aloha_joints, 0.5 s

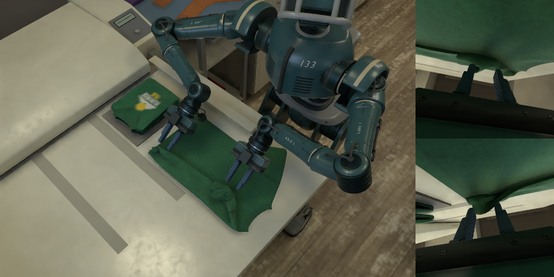R joints 76 55 -92 128 -157 75 -96, 504 -196 948, 79 -2 -62, 1 100 -2, 35. L joints 95 28 -111 128 33 -87 111, 457 77 949, 76 1 -64, -1 100 0, 35. Torso joints 385. Base. Camera 928 500 2040, -39 -45 -80, -71 71 -5
[1.655, 0.493, -1.943, 2.242, 0.570, -1.520, 1.931, 0.32, 1.327, 0.963, -1.614, 2.231, -2.741, 1.301, -1.676, 0.32, 0.385, 0.000, 0.000, 0.000]

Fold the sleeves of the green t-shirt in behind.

[1.722, 0.520, -1.802, 2.337, 0.873, -1.573, 1.884, 0.32, 1.452, 0.994, -1.563, 2.337, -2.422, 1.426, -1.729, 0.32, 0.388, 0.000, 0.000, 0.000]
